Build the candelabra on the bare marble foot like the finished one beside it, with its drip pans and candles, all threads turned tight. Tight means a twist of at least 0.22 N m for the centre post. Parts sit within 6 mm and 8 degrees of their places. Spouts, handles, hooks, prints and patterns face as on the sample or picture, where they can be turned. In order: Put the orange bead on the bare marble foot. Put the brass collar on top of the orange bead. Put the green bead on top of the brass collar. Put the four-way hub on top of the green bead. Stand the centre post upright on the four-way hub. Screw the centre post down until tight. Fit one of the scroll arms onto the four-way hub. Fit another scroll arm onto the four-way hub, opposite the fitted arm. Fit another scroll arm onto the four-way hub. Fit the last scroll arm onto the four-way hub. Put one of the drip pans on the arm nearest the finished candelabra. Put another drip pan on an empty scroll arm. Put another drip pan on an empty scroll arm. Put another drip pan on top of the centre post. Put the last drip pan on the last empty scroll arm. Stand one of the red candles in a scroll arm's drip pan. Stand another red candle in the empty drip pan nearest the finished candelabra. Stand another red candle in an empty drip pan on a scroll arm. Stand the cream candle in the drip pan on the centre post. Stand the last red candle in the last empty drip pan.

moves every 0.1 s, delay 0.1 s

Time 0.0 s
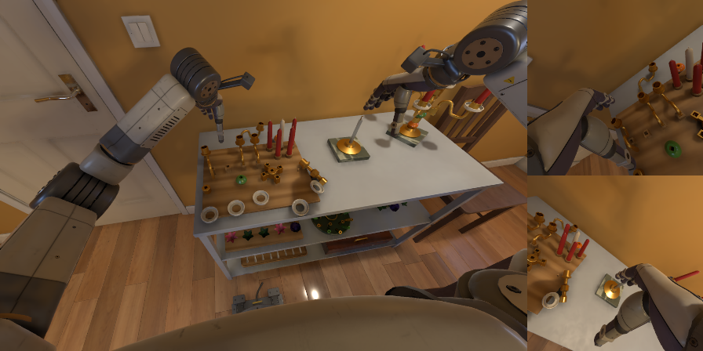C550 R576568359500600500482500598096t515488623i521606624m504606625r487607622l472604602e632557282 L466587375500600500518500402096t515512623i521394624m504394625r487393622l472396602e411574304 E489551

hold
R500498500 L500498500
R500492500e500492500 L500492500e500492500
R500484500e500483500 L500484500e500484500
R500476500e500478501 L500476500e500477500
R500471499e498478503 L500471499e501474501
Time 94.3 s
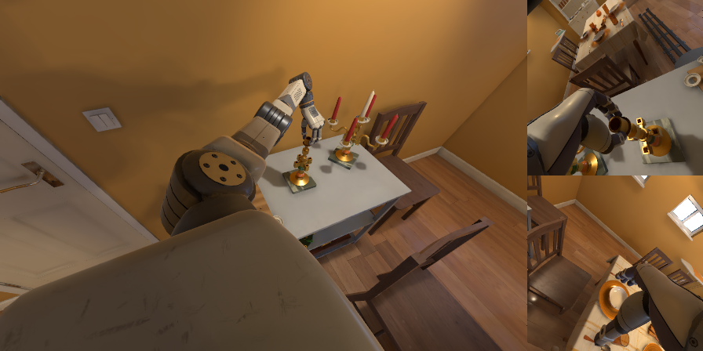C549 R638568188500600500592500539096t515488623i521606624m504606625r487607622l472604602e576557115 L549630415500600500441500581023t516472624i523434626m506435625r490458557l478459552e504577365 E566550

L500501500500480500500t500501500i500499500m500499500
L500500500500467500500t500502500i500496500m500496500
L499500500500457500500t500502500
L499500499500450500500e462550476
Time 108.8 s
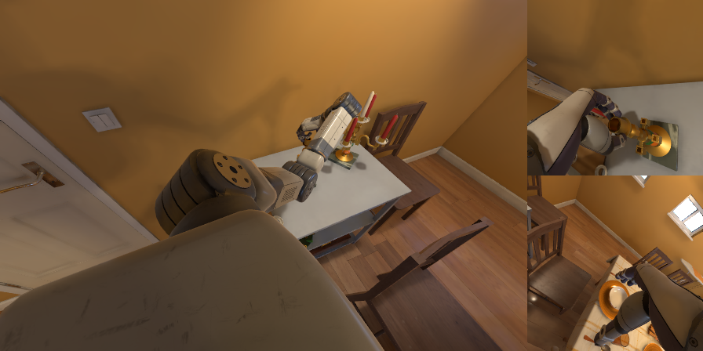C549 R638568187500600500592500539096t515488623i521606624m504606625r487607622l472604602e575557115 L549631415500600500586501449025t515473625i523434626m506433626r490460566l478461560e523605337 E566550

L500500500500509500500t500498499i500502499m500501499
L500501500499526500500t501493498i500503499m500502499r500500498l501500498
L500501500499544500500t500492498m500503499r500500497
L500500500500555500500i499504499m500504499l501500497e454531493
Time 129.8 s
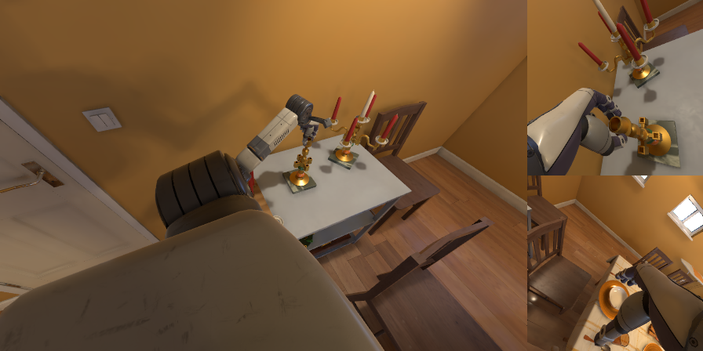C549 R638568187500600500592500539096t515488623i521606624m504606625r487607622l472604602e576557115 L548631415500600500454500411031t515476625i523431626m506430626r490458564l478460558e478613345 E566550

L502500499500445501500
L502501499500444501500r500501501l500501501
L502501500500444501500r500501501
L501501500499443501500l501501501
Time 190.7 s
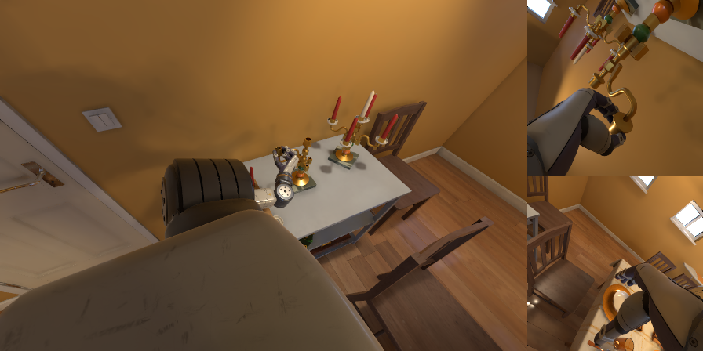C549 R635569194501600502590498543096t515488623i521606624m504606625r487607622l472604602e577559117 L517635402456481588411497455022t514473624i523436625m505436626r490457556l478458551e443617322 E566550

L504507502513502508500
L502511501508501505500
hold
L500502500
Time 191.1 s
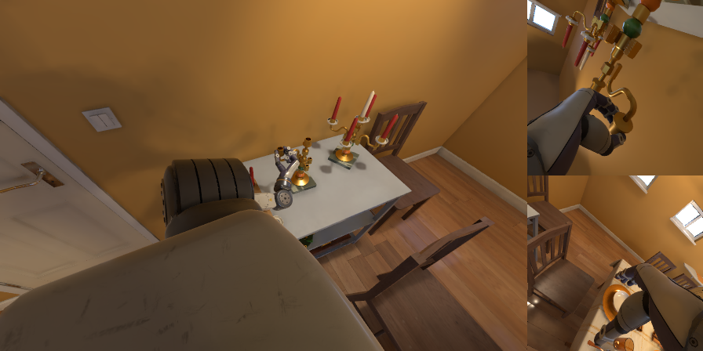C549 R635569194501600502590498543096t515488623i521606624m504606625r487607622l472604602e577559117 L519637402460466585410496456022t514473624i523437625m505436626r490457556l478458551e445618323 E566550

L500500500500500500500
hold
L500500500501500500500
L499503501504501500500
L499507501508503501500
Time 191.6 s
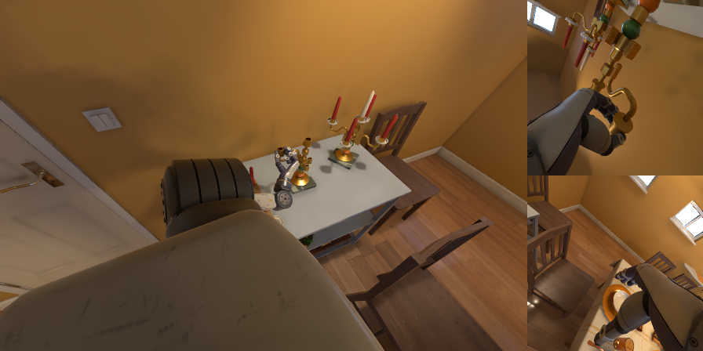C549 R635569194501600502590498543096t515488623i521606624m504606625r487607622l472604602e577559117 L519637402460465585410496456022t514473624i523437625m505436626r490457556l478458551e446618324 E566550

L499510501508503501500
L499510501506502501500
L499507501503501500500
hold
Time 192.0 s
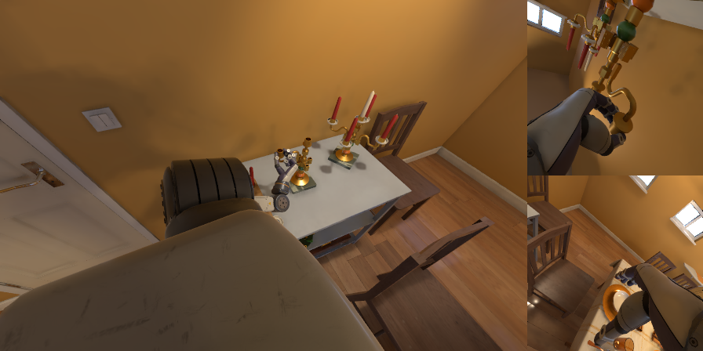C549 R635569194501600502590498543096t515488623i521606624m504606625r487607622l472604602e577559117 L518640403464457583409498459022t514473624i523437625m505436626r490457556l478458551e448619324 E566550

hold
hold
L501503500501499499500
L501507500
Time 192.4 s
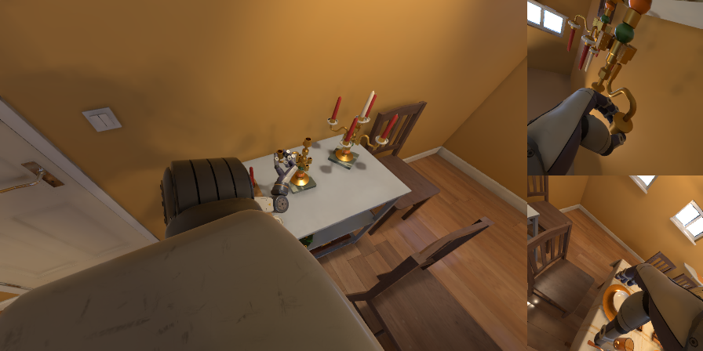C549 R635569194501600502590498543096t515488623i521606624m504606625r487607622l472604602e577559117 L518641403464456582409499459022t514473624i523437625m505436626r490457556l478458551e448619325 E566550

L501509500
L500508500501500500500
L500505499
hold
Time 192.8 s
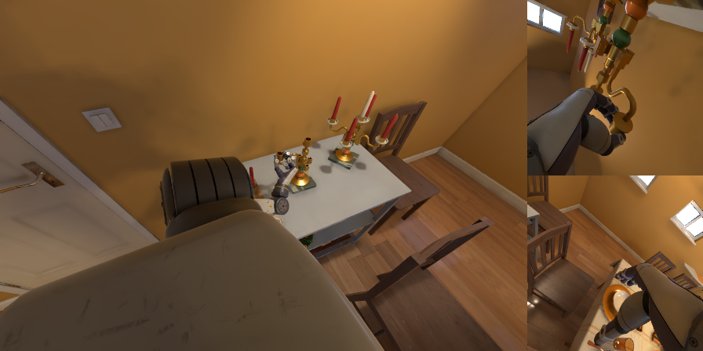C549 R635569194501600502590498543096t515488623i521606624m504606625r487607622l472604602e577559117 L519645403463455582409500459022t514473624i523437625m505436626r490457556l478458551e451621324 E566550

L500499500
hold
hold
L500504500
L500509500
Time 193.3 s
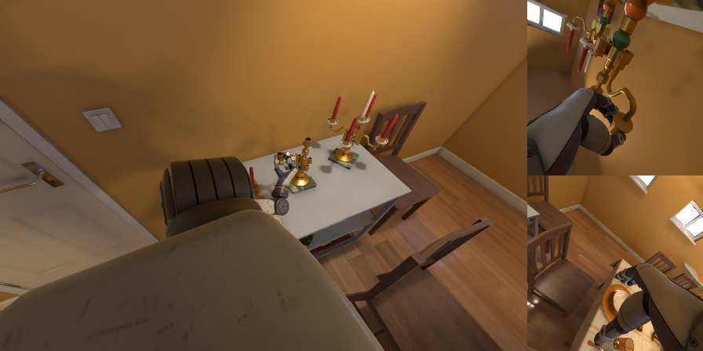C549 R635569194501600502590498543096t515488623i521606624m504606625r487607622l472604602e577559117 L519645403463456582409500459022t514473624i523437625m505436626r490457556l478458551e451621324 E566550

L500513500t504462483i498521492m500520490
L500512500
L500508500
hold
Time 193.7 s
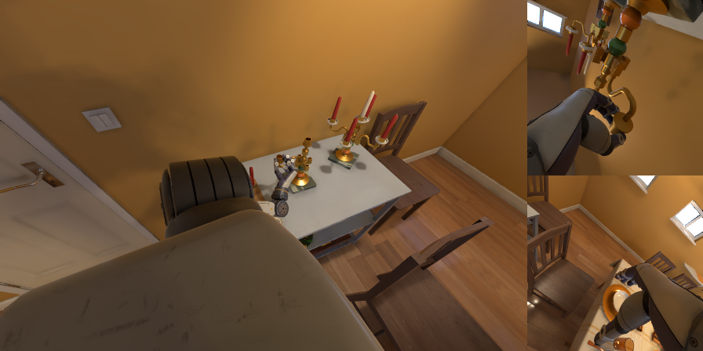C549 R635569194501600502590498543096t515488623i521606624m504606625r487607622l472604602e577559117 L519649403463455581409500459021t514473624i524437625m503437625r490457556l478458551e454622323 E566550

hold
hold
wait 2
Lt503470489i497516494m502516493
L500499500t501489497i499506498m501505498
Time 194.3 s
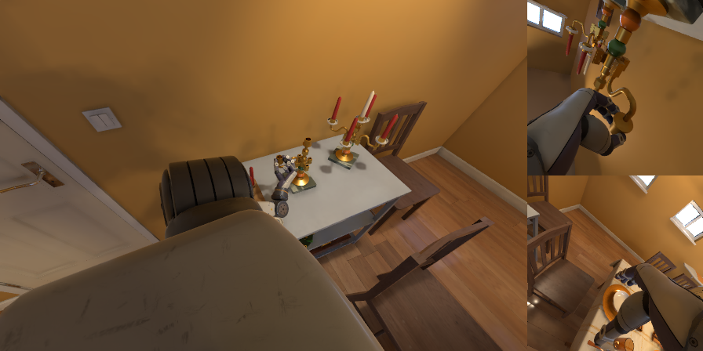C549 R635569194501600502590498543096t515488623i521606624m504606625r487607622l472604602e577559117 L519649403463456582409500459021t514473624i524437625m503437625r490457556l478458551e454622324 E566550

Lt500501500i500499500m499499500
L500499500t499503500i500497500m498497500
Lt499504500i500495500m499495500
Lt500506500i500490500m501491500r500502504l500502504
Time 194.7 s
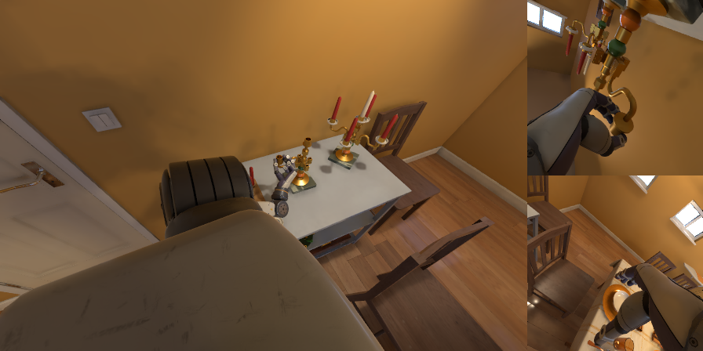C549 R635569194501600502590498543096t515488623i521606624m504606625r487607622l472604602e577559117 L519649403463456582409500459027t514477624i524435626m503435625r490457556l478458551e454622323 E566550

Li500493500m502493500r500501504l500501503
Lm502496500r500502507l501502506
L501501499i500497500m502497500l500501503
L505506489i500497500m501497500r500501505l500500503
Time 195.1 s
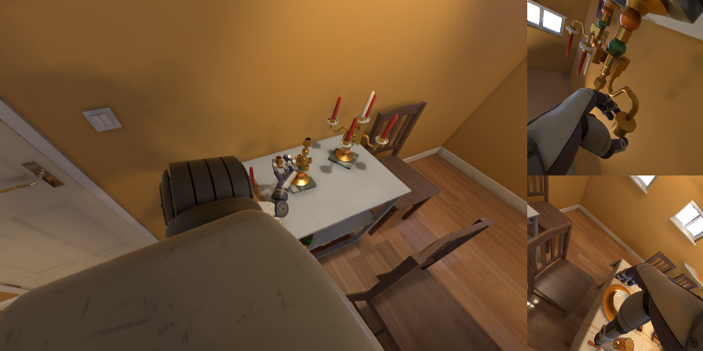C549 R635569194501600502590498543096t515488623i521606624m504606625r487607622l472604602e577559117 L519649403463455582409500459040t514482624i524427626m505427625r490459562l479460556e454622324 E566550

L509512476m501497500r500500502l500500502
L503511466497497496500r500500502
L492504462494493491500
L481496464492490487500l500500501
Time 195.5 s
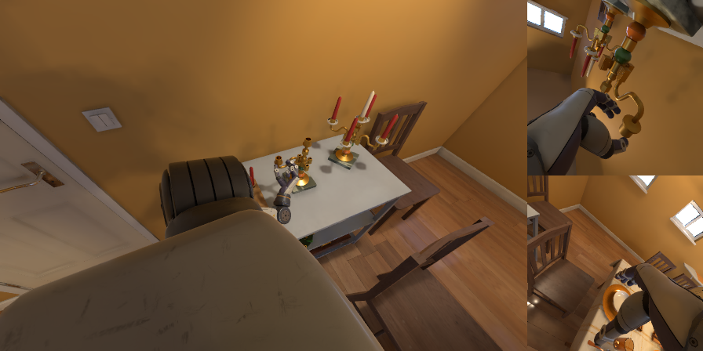C549 R635569194501600502590498543096t515488623i521606624m504606625r487607622l472604602e577558117 L520653393460459582410502457044t515482624i524424626m506424625r490460565l478460558e454625316 E566550

L475492468492489485500
L472491473492489485500
L472491475492489485500
L472492478492489485500
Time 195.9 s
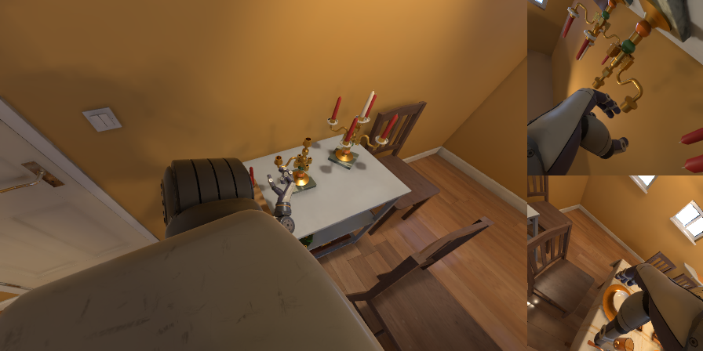C549 R635569194501600502590498543096t515488623i521606624m504606625r487607622l472604602e577559117 L510651381442478578419513444044t515483624i524424626m506424625r490460566l478460559e447626306 E566550

L472492480492488485500l501501501
L471493483492488486500e486496481
L471493486492489486500
L470494489492489486500
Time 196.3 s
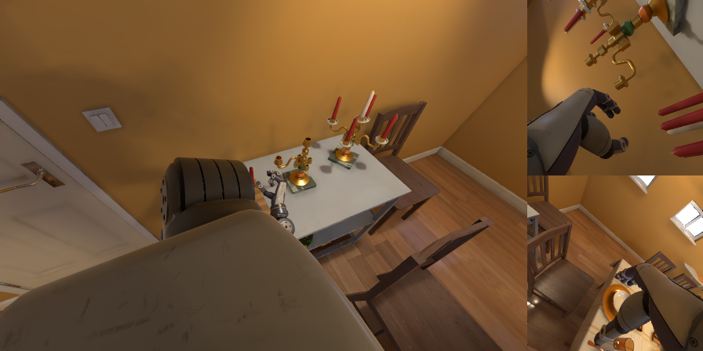C549 R635569194501600502590498543096t515488623i521606624m504606625r487607622l472604602e577558117 L498648373428500570432521430044t515483624i524424626m506424625r490460566l479461560e441624298 E566550

L470495492492489485500
L469496494491489485500
L469497496491489485500
L468498497492489485500
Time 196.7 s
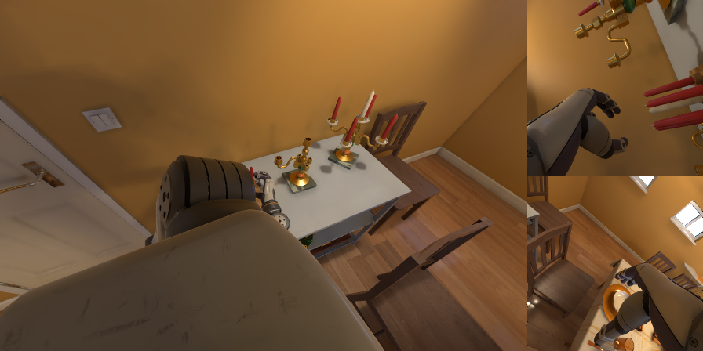C549 R635569194501600502590498543096t515488623i521606624m504606625r487607622l472604602e577559117 L485647370421523557448524418044t515483624i524424626m506424625r490460566l479461560e435622290 E566550

L469499499492489486500
L468500501492489486500e486491492
L467502503491489485500e484488499
L467504506492489485500e481485505
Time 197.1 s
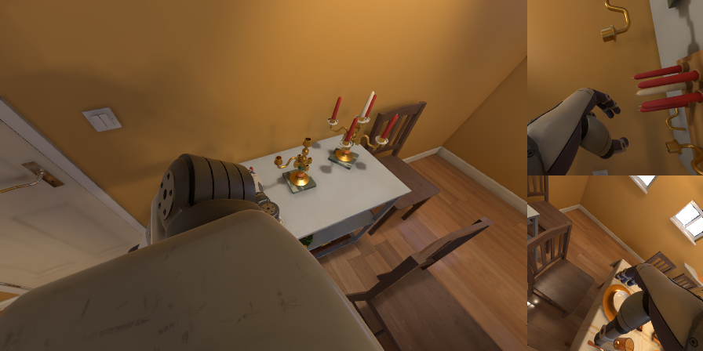C549 R635569194501600502590498543096t515488623i521606624m504606625r487607622l472604602e577559117 L473648369421544541465523409044t515483624i524424626m506424625r490460566l479461560e430618287 E566550

L466507508492489485500e484487502
L465510511491489485500e488490498
L465513513491489485500e491492496
L465516517491489485500
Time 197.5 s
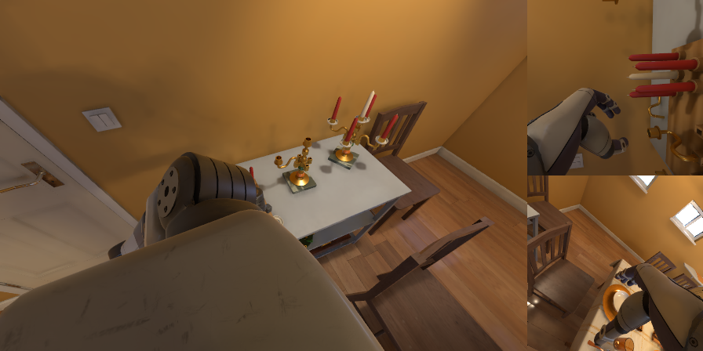C549 R635569194501600502590498543096t515488623i521606624m504606625r487607622l472604602e577558117 L460652372427564523484517403044t515483624i524424626m506424625r490460566l479461560e425613287 E566550

L464520520492489486500
L464522522492489486500e501501502
L464523523492490485500e502502505
L466522521492490486500e500500509
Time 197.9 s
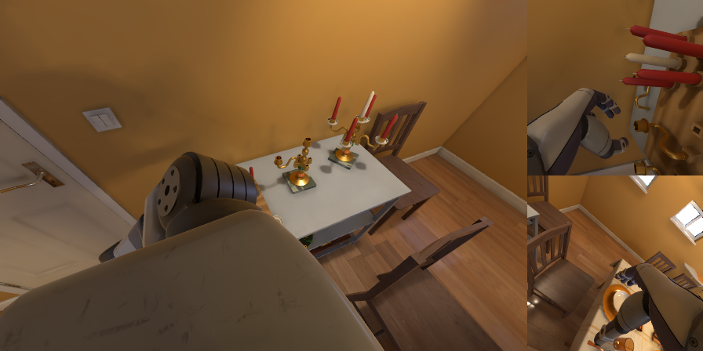C549 R635569194501600502590498543096t515488623i521606624m504606625r487607622l472604602e577559117 L446661379439579505501507400044t515483624i524424626m506424625r490460566l479461560e424613288 E566550

L470519518493491488500
L481512512496494492500
hold
hold
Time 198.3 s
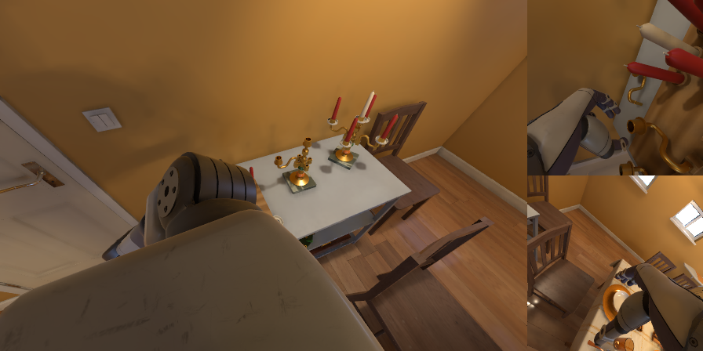C549 R635569194501600502590498543096t515488623i521606624m504606625r487607622l472604602e577559117 L436668385451587492512497401044t515483624i524424626m506424625r490460566l479461560e424613291 E566550

hold
hold
L500501500
hold
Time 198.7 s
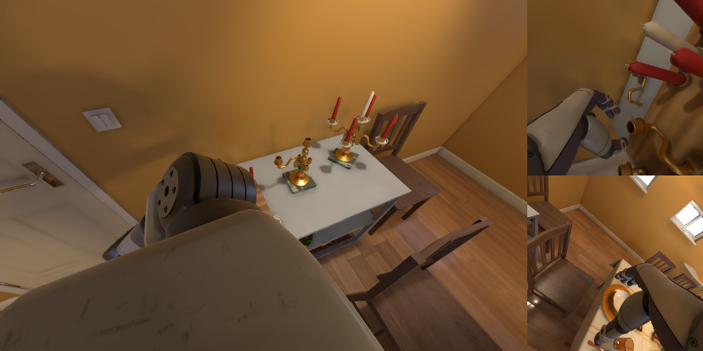C549 R635570194501600502590498543096t515488623i521606624m504606625r487607622l472604602e577559117 L436667385451587492512498401044t515483624i524424626m506424625r490460566l479461560e424613292 E566550

hold
hold
L500500499
hold
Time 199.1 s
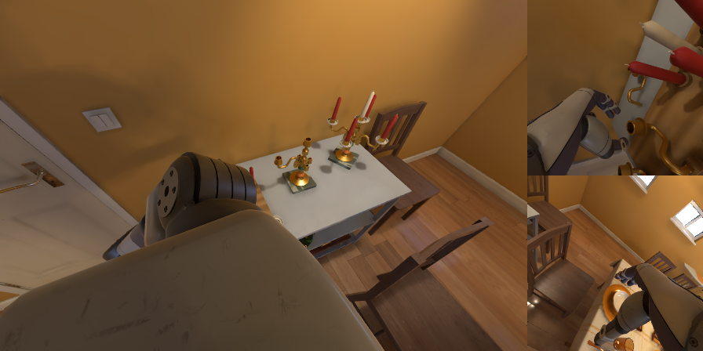C549 R635570194501600502590498543096t515488623i521606624m504606625r487607622l472604602e577559117 L436668385451587492512498401044t515483624i524424626m506424625r490460566l479461560e424613291 E566550

hold
L497510500
L495520500
L494526499499501500500
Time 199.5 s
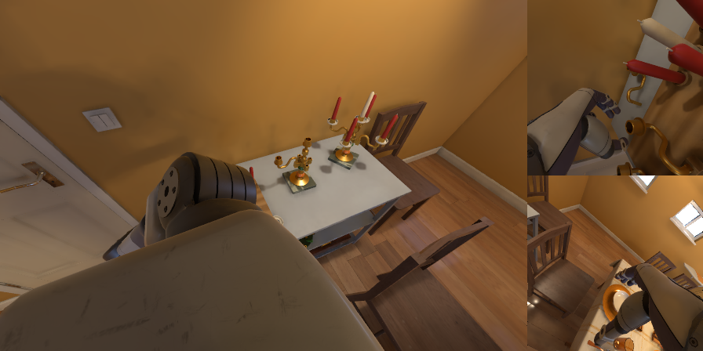C549 R635570194501600502590498543096t515488623i521606624m504606625r487607622l472604602e577559117 L435671385451587492512498401044t515483624i524424626m506424625r490460566l479461560e425613291 E566550

L494524499
L495520499
L496516499
L498509499
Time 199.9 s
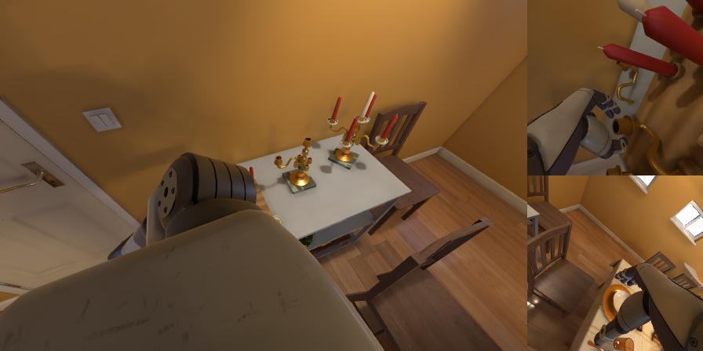C549 R635570194501600502590498543096t515488623i521606624m504606625r487607622l472604602e577559117 L433679384451587492511497401044t515483624i524424626m506424625r490460566l479461560e426615291 E566550

hold
L500500500
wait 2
Lt500495500i500506500m500505500
hold
Lt500495500i500506500m500505500
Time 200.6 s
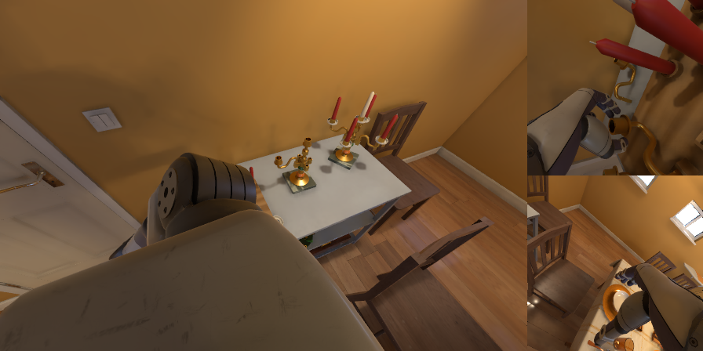C549 R635570194501600502590498543096t515488623i521606624m504606625r487607622l472604602e577559117 L433680384451587492511497401039t515480624i524427626m506426625r490460566l479461560e427615290 E566550

Lt500496500i500506500m500505500
Lt500496500i500506500m500505500
Lt500496500i500506500m500505500
Lt500496500i500502500m500505500
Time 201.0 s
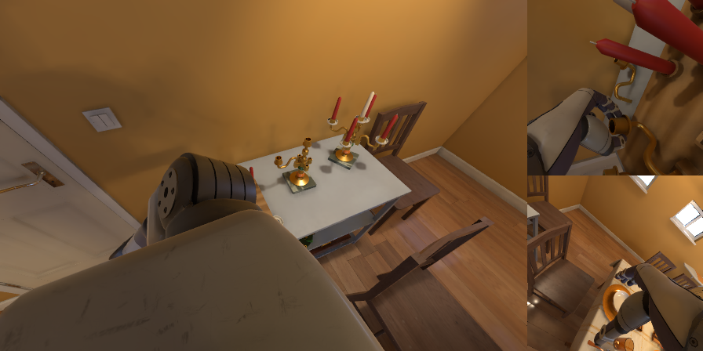C549 R635570194501600502590498543096t515488623i521606624m504606625r487607622l472604602e577559117 L433680384451587492511497401027t515475624i524434626m506432625r490460566l479461560e427615290 E566550

Lt500495500m500505500
Lt501493498i499506498m500503498
Lt502478493i498514496m499510495r500500498l500499498
Lt504465485i497521493m499517492r500500497l501500497
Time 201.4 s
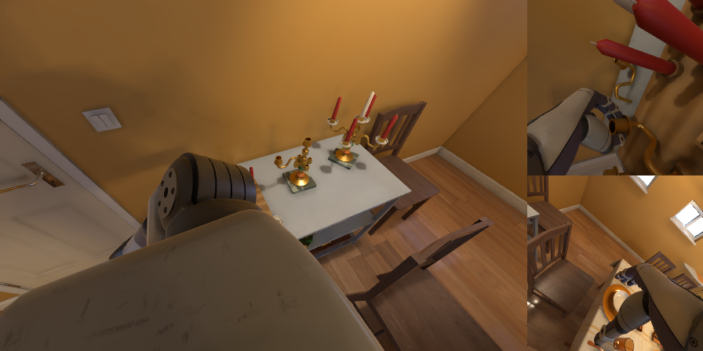C549 R635570194501600502590498543096t515488623i521606624m504606625r487607622l472604602e577559117 L433680384451587492511497401023t515473624i524435626m506435625r490460566l479461559e427615290 E566550

Lt504462482i497523491m499518491l501500497
L500496500t504462483i496524491m500518492r500500497l501500497
L499488500r500500497
L499481501i495525490r500500497l500500498
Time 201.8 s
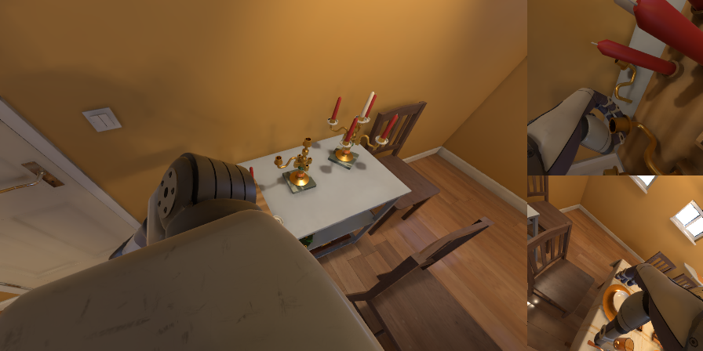C549 R635570194501600502590498543096t515488623i521606624m504606625r487607622l472604602e577559117 L433679384451587492511497401021t516472624i524435626m507437625r490460562l479461555e426615290 E566550

L499476502500500500500t503462482r500500497l500500498
L500474502e490491503
L500473501t502461482r500499497l500499498
L500478501
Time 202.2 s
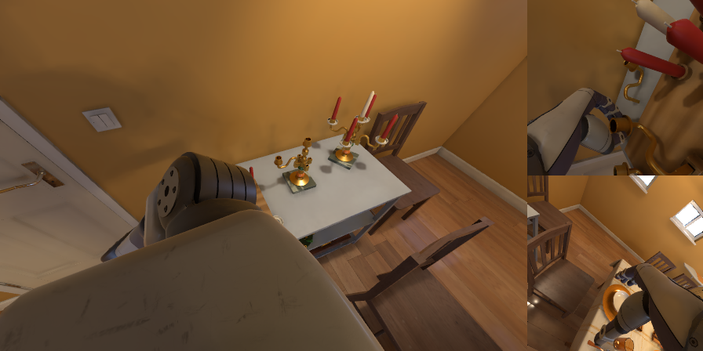C549 R635569194501600502590498543096t515488623i521606624m504606625r487607622l472604602e577559117 L433670384451587492511497401021t516472624i523435626m507437625r490460559l479460553e423612290 E566550

L500487500
Lr499499499l500499499
hold
hold
L515495493500504500500m498517492r500499499l500499499
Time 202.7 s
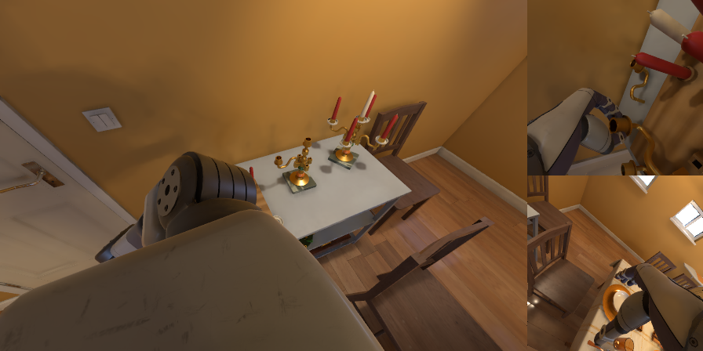C549 R635569194501600502590498543096t515488623i521606624m504606625r487607622l472604602e577559117 L433667384451587492511497401021t515472624i523435626m507437625r490459557l478459552e422611290 E566550

L532490485499508499500
L547486477499511499500
L551484474499512499500e500501491
L555483473500513499500e501501493
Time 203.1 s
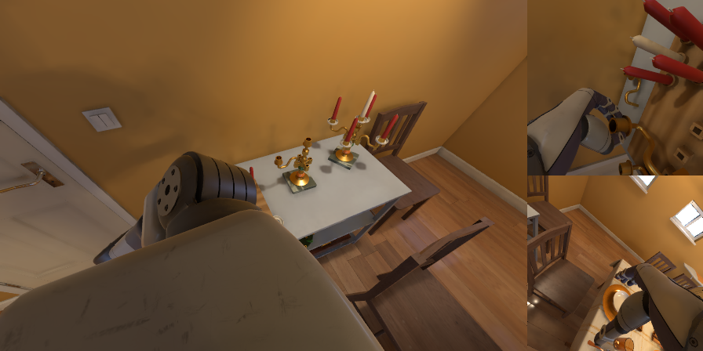C549 R635569194501600502590498543096t515488623i521606624m504606625r487607622l472604602e577559117 L446663378451587497500497400021t515472624i523435626m505437625r490458556l478458551e422611286 E566550

L555484473499514499500
L554484474499514499500
L554485475499514499500
L556485477499514499500
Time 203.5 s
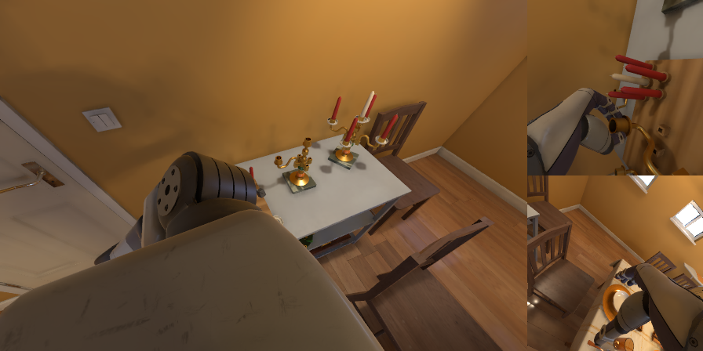C549 R635569194501600502590498543096t515488623i521606624m504606625r487607622l472604602e577559117 L467657368452588506481497402021t515472624i523435626m505437625r490458556l478458551e424613285 E566550

L558486481499515499500e513512516
L560488488499516498500e517513524
L561491494499517498500e521515530
L560494502498517499500e526516535
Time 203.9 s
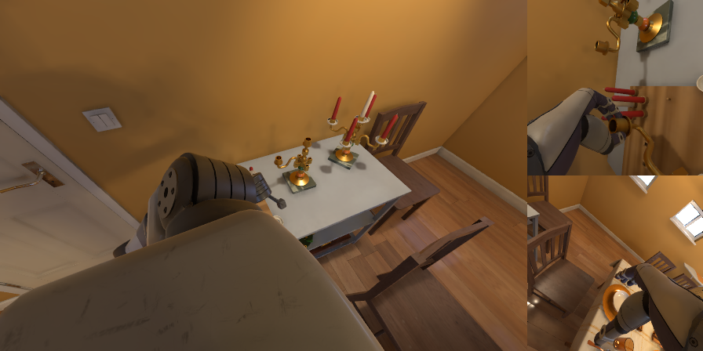C549 R635569194501600502590498543096t515488623i521606624m504606625r487607622l472604602e577559117 L490651362456589515461497408020t515472624i523436626m505437625r490458556l478458551e431618293 E566550

L560497508499518499500e529514538
L560498513499519499500
L560499515499519498500
L559499516499519498500
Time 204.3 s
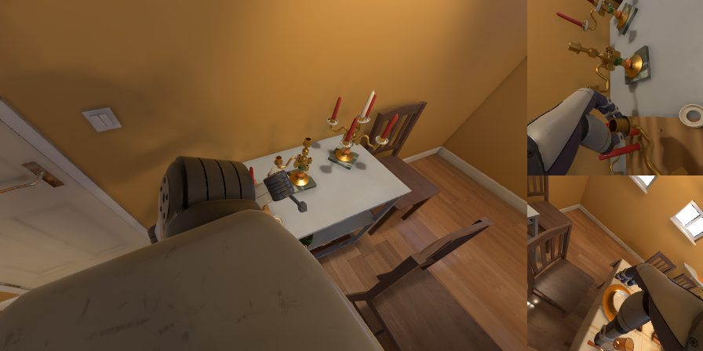C549 R635569194501600502590498543096t515488623i521606624m504606625r487607622l472604602e577559117 L514650365462589524440496420020t515472624i523436626m505437625r490458556l478458551e443623308 E566550

L558499517499518498500
L557497521499519498500
L555494526499519498500
L551491532499518498500
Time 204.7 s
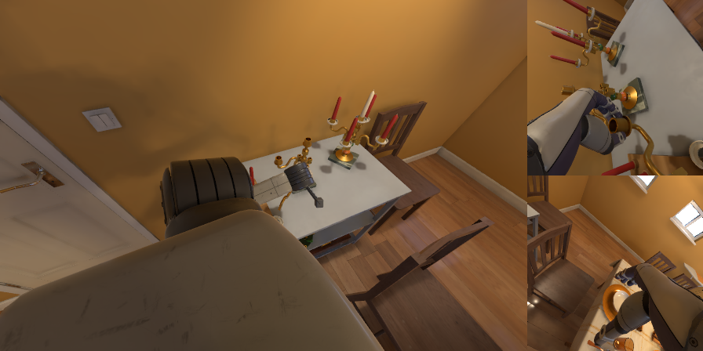C549 R635569194501600502590498543096t515488623i521606624m504606625r487607622l472604602e577559117 L537650373471590532422496438020t515472624i523436626m505437625r490458556l478458551e457624322 E566550

L546488536499517498500
L541485542499515498500
L536482545500514498500
L533480548500514498500
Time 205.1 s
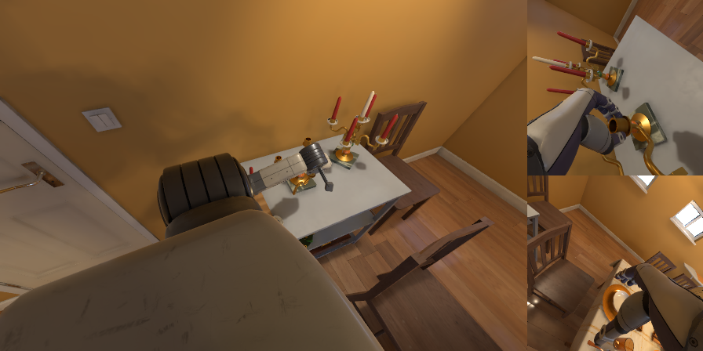C549 R635569194501600502590498543096t515488623i521606624m504606625r487607622l472604602e577559117 L557644390480591537409497458020t515472624i523436626m505437625r490458556l478458551e469618336 E566550

L532479550499514498500t503462482i497522491r500499500
L531479550499514498500
L530480549500513499500
L531480550500513499500
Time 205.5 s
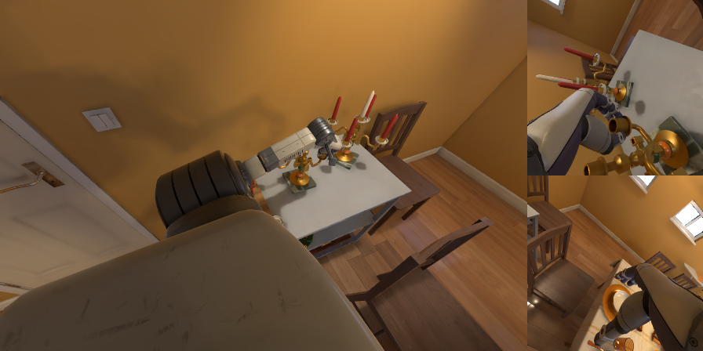C549 R635569194501600502590498543096t515488623i521606624m504606625r487607622l472604602e577559117 L568638407488591539403498474020t514472624i523436626m505437625r490457556l478458551e481608349 E566550

L529482547499513498500
L523494537500510498500
L515507523500507499500
L508511510
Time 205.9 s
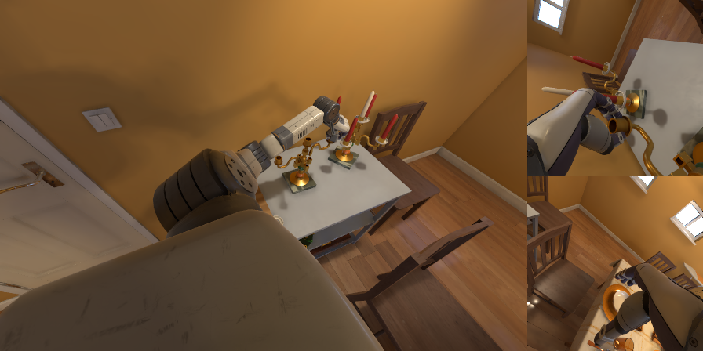C549 R635569194501600502590498543096t515488623i521606624m504606625r487607622l472604602e577559117 L578633423495592540401500489020t514472624i523436626m505437625r490457556l478458551e494600355 E566550

hold
hold
hold
hold
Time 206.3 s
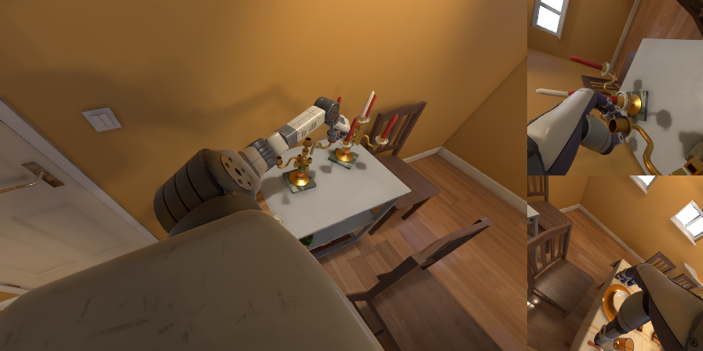C549 R635569194501600502590498543096t515488623i521606624m504606625r487607622l472604602e577559117 L580635425496592540400500491020t514472624i523436626m505437625r490457556l478458551e495600355 E566550

L499508500498500499500
L498514500496500498500
L497513500496500498500
hold
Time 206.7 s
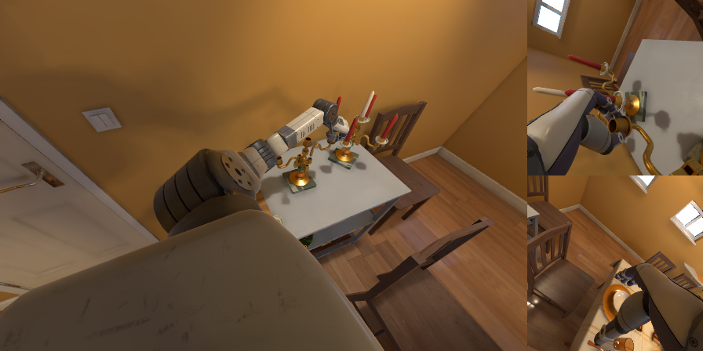C549 R635569194501600502590498543096t515488623i521606624m504606625r487607622l472604602e577559117 L579639425498593537400501491020t514472624i523436626m505437625r490457556l478458551e495600355 E566550

hold
hold
hold
hold
L501503500
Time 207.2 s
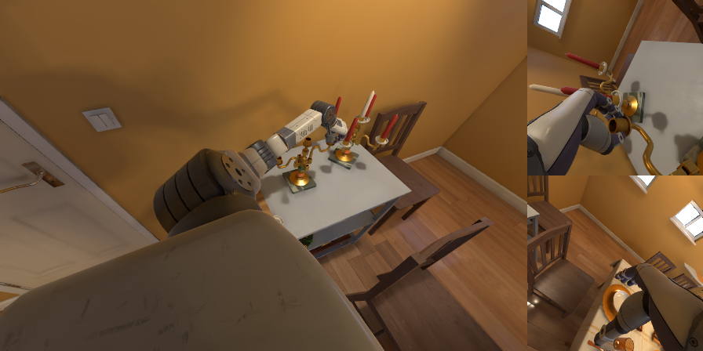C549 R635569194501600502590498543096t515488623i521606624m504606625r487607622l472604602e577559117 L579639425498593536400502491020t514472624i523436626m505437625r490457556l478458551e495601355 E566550

L501507499500500501500
L501509499
L501508499
L500505500
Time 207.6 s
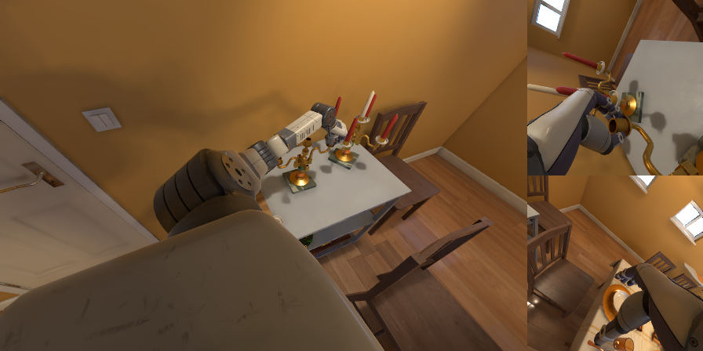C549 R635569194501600502590498543096t515488623i521606624m504606625r487607622l472604602e577558117 L580642425498593536400501491020t514472624i523436626m505437625r490457556l478458551e496601354 E566550

hold
hold
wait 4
L500498500
hold
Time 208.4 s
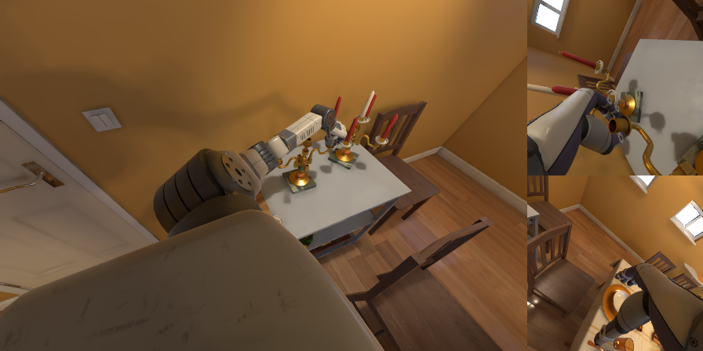C549 R635569194501600502590498543096t515488623i521606624m504606625r487607622l472604602e577559117 L580643425498593536400501491020t514472624i523436626m505437625r490457556l478458551e496601354 E566550

hold
hold
L500504500
L500509500
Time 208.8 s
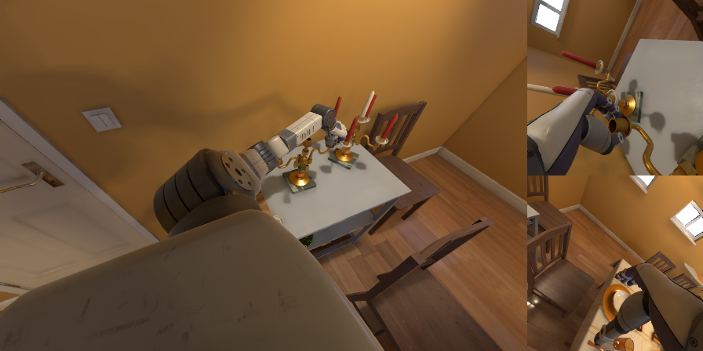C549 R635569194501600502590498543096t515488623i521606624m504606625r487607622l472604602e577559117 L580643425498593536400501491020t514472624i523436626m505437625r490457556l478458551e496601354 E566550

L500513499
L500512499
L499508499
hold
